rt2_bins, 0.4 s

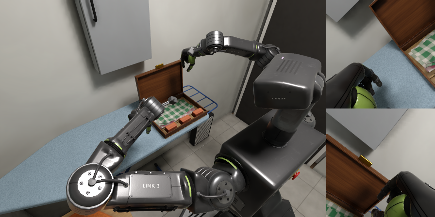R 541 -100 1161, 17 0 -99, 99 1 17, 10, tips 15 29 124, 16 64 125, 7 44 74, -10 40 66, -21 39 59. L 422 228 1031, 1 1 -100, -100 -2 -1, 29, tips 15 -16 124, 15 -77 125, 6 -43 74, -10 -40 66, -21 -39 60. Base. Camera -69 456 1626, 61 -41 -67, -57 -82 -1

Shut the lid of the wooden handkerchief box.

0 139 180 148 129 115 128 228 128 128 128 128 128 128 128 128 128 128 128 128 128 128 128 121 161 142 128 128 128 176 128 128 128 128 128 128 128 128 128 128 128 128 128 128 128 128 128 128
